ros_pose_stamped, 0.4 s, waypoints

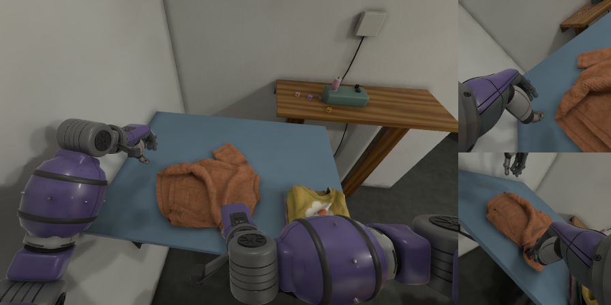R 341 33 42, 8 2 -100, 96 27 8, 0, tips 13 53 120, 23 50 126, 3 47 125, -13 47 122. L 519 303 94, 12 0 -99, -99 1 -12, 33, tips 15 -23 124, 21 -71 125, 4 -70 125, -13 -71 122. Base. Head 8 48. Camera 152 11 544, 66 9 -74, 14 -99 0
right_pose: {position: {x: 0.3408, y: 0.0334, z: 0.0420}, orientation: {x: 0.605, y: 0.795, z: 0.032, w: 0.027}}
right_gripper: {position: 0.0000}
right_thumb: {thumb_x: 0.0133, thumb_y: 0.0526, thumb_z: 0.1203}
right_index: {index_x: 0.0226, index_y: 0.0502, index_z: 0.1257}
right_middle: {middle_x: 0.0031, middle_y: 0.0472, middle_z: 0.1255}
right_ring: {ring_x: -0.0127, ring_y: 0.0473, ring_z: 0.1217}
left_pose: {position: {x: 0.5185, y: 0.3031, z: 0.0940}, orientation: {x: -0.701, y: 0.711, z: -0.042, w: 0.040}}
left_gripper: {position: 0.0329}
left_thumb: {thumb_x: 0.0150, thumb_y: -0.0227, thumb_z: 0.1242}
left_index: {index_x: 0.0208, index_y: -0.0706, index_z: 0.1252}
left_middle: {middle_x: 0.0037, middle_y: -0.0705, middle_z: 0.1251}
left_ring: {ring_x: -0.0127, ring_y: -0.0711, ring_z: 0.1216}
base: {forward: 0.0000, left: 0.0000, turn_left: 0.000}
head: {pan: 0.139, tilt: 0.836}

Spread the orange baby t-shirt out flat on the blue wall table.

right_gripper: {position: 0.0004}
right_thumb: {thumb_x: 0.0207, thumb_y: 0.0825, thumb_z: 0.0988}
right_index: {index_x: 0.0177, index_y: 0.0222, index_z: 0.1098}
right_middle: {middle_x: 0.0059, middle_y: 0.0339, middle_z: 0.1179}
right_ring: {ring_x: -0.0127, ring_y: 0.0475, ring_z: 0.1217}
left_pose: {position: {x: 0.5488, y: 0.3002, z: 0.0843}, orientation: {x: -0.695, y: 0.715, z: -0.049, w: 0.047}}
left_gripper: {position: 0.0328}
left_thumb: {thumb_x: 0.0148, thumb_y: -0.0228, thumb_z: 0.1242}
left_index: {index_x: 0.0207, index_y: -0.0705, index_z: 0.1253}
left_middle: {middle_x: 0.0038, middle_y: -0.0708, middle_z: 0.1254}
left_ring: {ring_x: -0.0125, ring_y: -0.0703, ring_z: 0.1215}
base: {forward: 0.0001, left: 0.0000, turn_left: 0.000}
